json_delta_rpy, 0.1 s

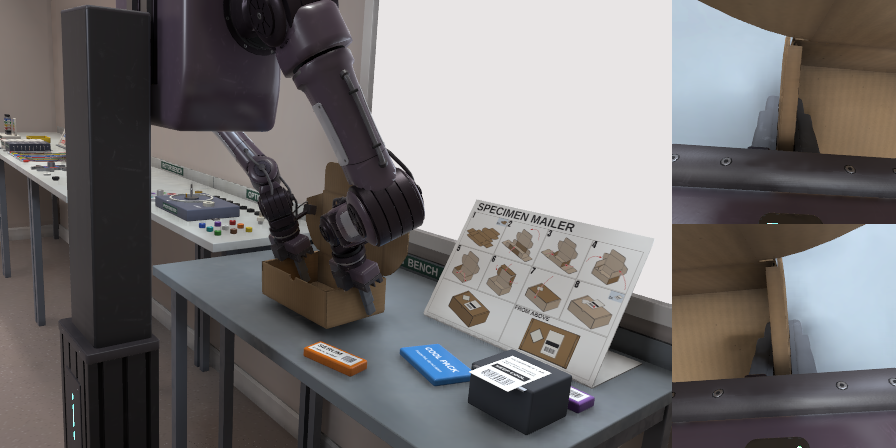R 426 -31 50, 42 0 -91, 1 -100 0, 9. L 425 210 51, 42 0 -91, 1 -100 0, 9. Base. Camera -405 -952 505, 61 76 -22, 79 -61 6

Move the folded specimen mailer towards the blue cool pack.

{"right": {"position": {"x": -0.2, "y": -0.4, "z": 0.1}, "grip": 0.06}, "left": {"position": {"x": -0.2, "y": -0.4, "z": 0.2}, "grip": 0.08}, "base": {"forward": 9.0, "left": -18.2, "turn_left": 0.0}}
